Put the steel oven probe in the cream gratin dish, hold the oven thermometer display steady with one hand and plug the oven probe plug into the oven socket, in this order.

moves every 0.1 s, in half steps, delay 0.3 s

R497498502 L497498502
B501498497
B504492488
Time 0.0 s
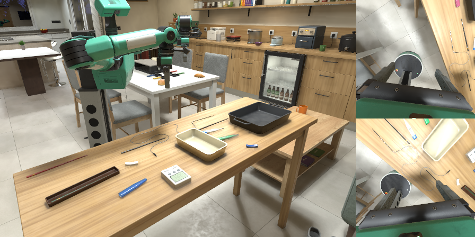C524 R487570510500600500501500400110e407527464 L510559610500600500501500400110e499532698

B509483475
B513474462
B516466451
B519460442
B521455435
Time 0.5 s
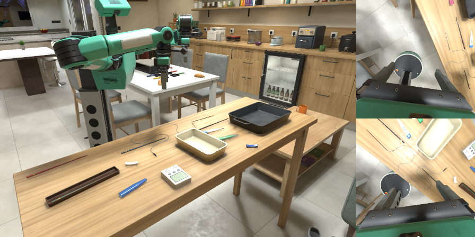C524 R482569498500600499494499400110e400527456 L512559596500600500495500400110e508532684

B523451428
B524447423
B525445421
B524446422
B523448425
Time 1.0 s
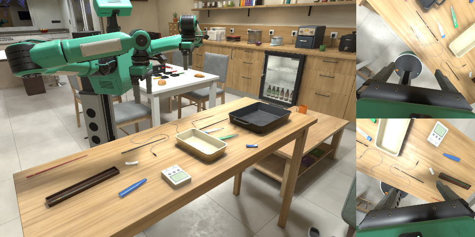C524 R458570453499600500470499405110e368527433 L512559540500600500470500405110e529532627

B522452430
B520456435
B518462443
B515469455
B512477467
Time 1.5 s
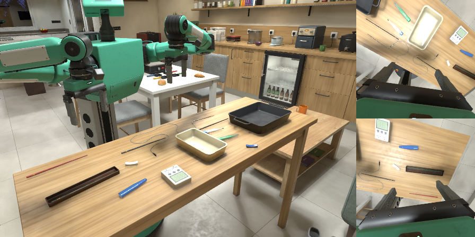C524 R420570412500600500445500416110e328527417 L495559481500600500446500416110e535532561

B507486478
B503494490
hold
hold
hold
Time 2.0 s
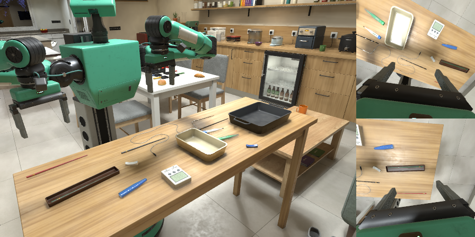C524 R402570398500600500436500423110e311527414 L484559459500600500437500423110e533532535

hold
hold
hold
hold
L501498504
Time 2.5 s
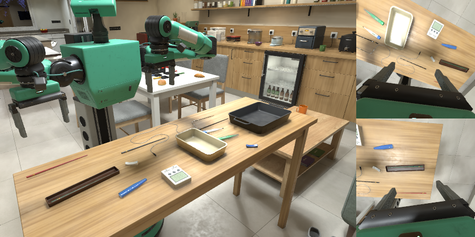C524 R402570398499600500436500423110e311527414 L484559459500600500437500422110e532532534

hold
hold
L510512525500490500460e514486527
L522528551500480500460e528468562
L536540576500472500460e538474585
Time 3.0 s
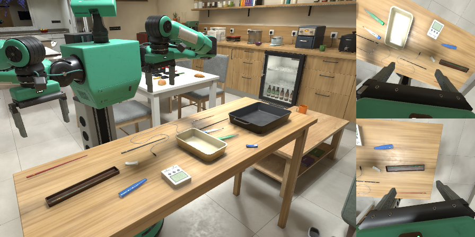C524 R402570398499600500437500423110e311527414 L484559459500600500437500422110e532532534

L543548588500466500460e542502591
L542552591501464502468e542524591
L542554591501464502500
L542554591500464500500
L542554591500464500500
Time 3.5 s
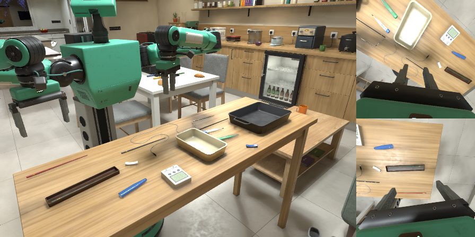C524 R402570399499600500437500423110e311527414 L493571477501600500459500409030e542530556

L542554591501462502500
L542552591501462502500
L542552591500464500500e506528609
L541554589500464500500e499526610
L541552589502464499500
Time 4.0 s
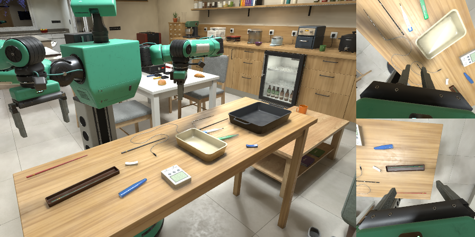C524 R402570399500600500437500423110e311527414 L505586501500600500493500400030e549539583

L543552588500464500500
L542554591501464502500
L541554589501462502500
L540556585500462500500
L540564581502464499500
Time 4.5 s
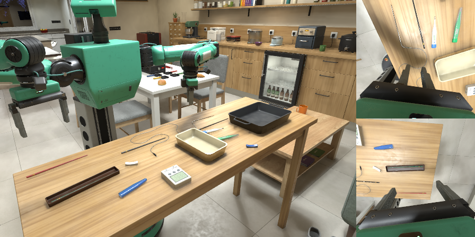C524 R402570399500600500437500423110e311527414 L517601525500600500526500403030e546547614

L529574564500474500500
L520584545500484500500
L511576524500492500500
L503558508
L498530501
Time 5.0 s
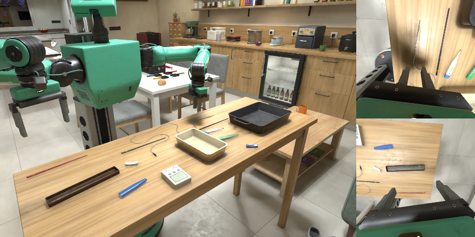C524 R402570399499600500437500423110e311527414 L527620543500600500551500414030e538554635

L498508501
hold
L498498501
hold
hold
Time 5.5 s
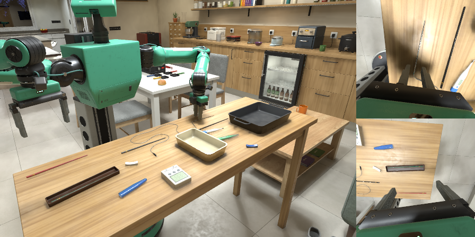C524 R402570399499600500437500423110e311527414 L527628544500600500552500415030e537557636

L498498501
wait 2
L500500503500500500492
L500504503
L501508504
L502510503499500498500
L502510503
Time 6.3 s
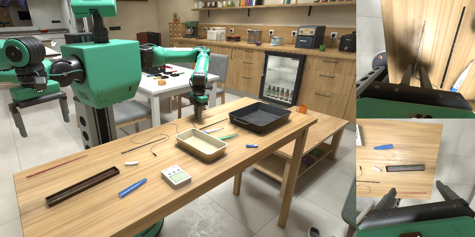C524 R402570399499600500437500423110e311527414 L527628544500600500552500415022e537557636

L502510503
L501510504
L500510503
L500510503
L500510500
